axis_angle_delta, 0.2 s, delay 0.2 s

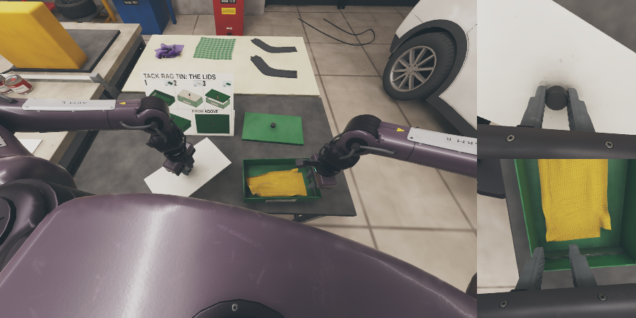R 390 -195 133, 0 0 -100, 96 28 0, 30. L 319 276 138, 1 1 -100, 98 -18 0, 25. Base. Head 15 62. Camera 118 17 710, 45 12 -88, 25 -97 0

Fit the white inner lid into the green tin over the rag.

right position: 0.0 -0.1 0.0
left position: -1.2 -5.5 -0.4; rotation: -0.08 -0.01 -1.00 5.4; gripper: 0.0
base: 0.0 0.0 0.0
